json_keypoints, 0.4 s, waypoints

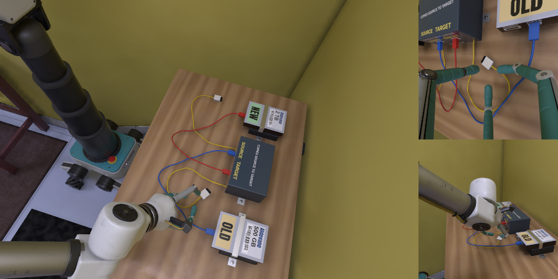R 601 -215 74, 30 54 -79, -38 -69 -62, 36, tips 0 -25 200, 21 12 199, -21 12 199. Camera 661 -392 781, -10 47 -87, 93 35 8
{"arm": {"points": [564.8, -279.7, 168.0, 611.3, -195.7, 90.8, 589.9, -234.2, 56.2], "thumb": [0.0, -24.5, 199.5], "index": [21.0, 12.5, 199.2], "middle": [-20.9, 12.4, 199.2]}}

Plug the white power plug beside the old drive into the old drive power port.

{"arm": {"points": [581.1, -252.1, 138.0, 627.8, -168.1, 60.8, 606.3, -206.7, 26.2], "thumb": [0.0, -25.0, 199.4], "index": [21.0, 12.6, 199.1], "middle": [-20.9, 12.5, 199.1]}}
